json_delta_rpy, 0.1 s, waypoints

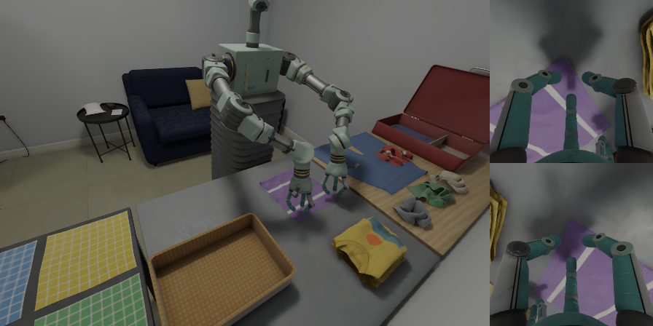R 634 -110 853, 30 -1 -95, -95 2 -30, 37, tips 0 -26 146, 23 13 146, -23 13 146. L 638 104 852, 30 -1 -95, 95 -1 30, 36, tips 0 26 146, 22 -12 147, -23 -13 146. Base. Camera 947 -645 1492, -64 47 -61, 54 84 8

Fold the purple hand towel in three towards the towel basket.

{"right": {"position": {"x": -18.4, "y": 1.5, "z": 9.4}, "rotation": {"roll": 0.0, "pitch": -0.5, "yaw": 0.5}, "index": {"index_x": 0.3, "index_y": 0.4, "index_z": 0.5}, "middle": {"middle_x": -0.7, "middle_y": 0.6, "middle_z": 0.4}}, "left": {"position": {"x": -23.2, "y": -5.3, "z": 9.5}, "rotation": {"roll": 0.3, "pitch": -0.5, "yaw": -0.6}, "thumb": {"thumb_x": 0.0, "thumb_y": -0.1, "thumb_z": 0.0}, "index": {"index_x": -0.1, "index_y": 0.2, "index_z": 0.0}, "middle": {"middle_x": -0.5, "middle_y": 0.1, "middle_z": 0.1}}, "base": {"forward": 0.0, "left": -0.5, "turn_left": 0.0}}
